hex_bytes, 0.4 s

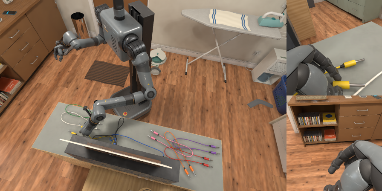R -622 907 880, -22 83 -51, -79 16 60, 11, tips 17 27 124, 25 65 125, 6 44 75, -13 40 67. L -360 1035 359, -40 87 28, 39 -12 91, 2, tips 16 -33 123, 24 -57 125, 6 -45 63, -14 -43 56. Base. Camera 1076, 4 85 52, 100 -5 0

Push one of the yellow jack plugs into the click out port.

800800800800800800E258008008008008008008008008008008008008578A17A1800800800FFF800800800800800800800800800800800800800800800
